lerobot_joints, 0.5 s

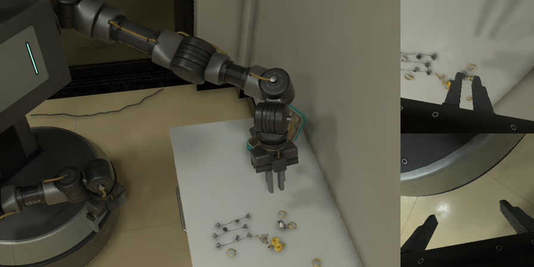R joints 5 -7 -52 90 -1 -99 53, 312 56 250, 0 0 -100, 0 100 0, 110. L joints 73 16 -25 28 -77 -51 36, 748 277 509, 29 -16 -94, 65 76 6, 18. Torso joints 327. Camera 974 -407 1489, -38 55 -75, 82 58 1
{"right_j1.pos": 5.1, "right_j2.pos": -6.8, "right_j3.pos": -51.9, "right_j4.pos": 90.1, "right_j5.pos": -1.0, "right_j6.pos": -98.6, "right_j7.pos": 53.1, "right_grip.pos": 100, "left_j1.pos": 73.2, "left_j2.pos": 15.6, "left_j3.pos": -24.5, "left_j4.pos": 27.7, "left_j5.pos": -77.3, "left_j6.pos": -50.7, "left_j7.pos": 35.9, "left_grip.pos": 16, "t1.pos": 326.6}

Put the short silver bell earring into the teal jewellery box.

{"right_j1.pos": 5.1, "right_j2.pos": -6.8, "right_j3.pos": -51.9, "right_j4.pos": 90.1, "right_j5.pos": -1.0, "right_j6.pos": -98.6, "right_j7.pos": 53.1, "right_grip.pos": 100, "left_j1.pos": 72.8, "left_j2.pos": 10.9, "left_j3.pos": -24.1, "left_j4.pos": 27.2, "left_j5.pos": -69.6, "left_j6.pos": -59.9, "left_j7.pos": 58.1, "left_grip.pos": 25, "t1.pos": 326.7}
